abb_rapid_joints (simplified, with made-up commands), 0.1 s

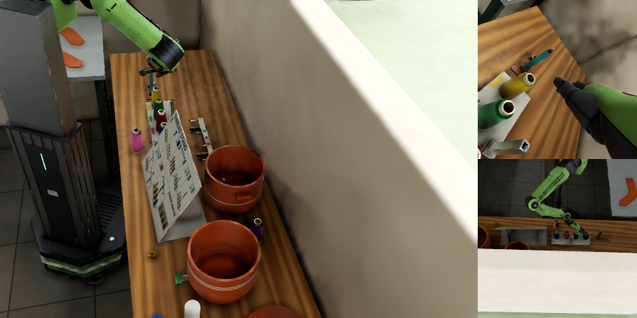R joints -51 64 124 -37 31, 280 -371 218, 8 -36 -93, 91 41 -8, 30, tips 57 103 75, 27 143 97, 4 153 102, -18 145 98. Torso joints 905. Camera -1209 -952 1316, 72 12 -69, 25 -96 9
MoveAbsJ [-51.2,64.3,123.9,-36.7,31.0], v10, fine, tool0;
g_MoveTo 30.0;
Set_thumb [56.9,103.3,74.7];
Set_index [26.6,143.1,97.1];
Set_middle [4.1,153.5,102.0];
Set_ring [-17.9,144.5,97.6];
Set_torso [905.3];

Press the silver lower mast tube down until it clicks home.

MoveAbsJ [-51.2,64.4,124.0,-36.7,31.1], v10, fine, tool0;
g_MoveTo 30.1;
Set_thumb [55.8,103.5,74.5];
Set_middle [4.0,153.1,102.2];
Set_ring [-17.9,144.0,98.0];
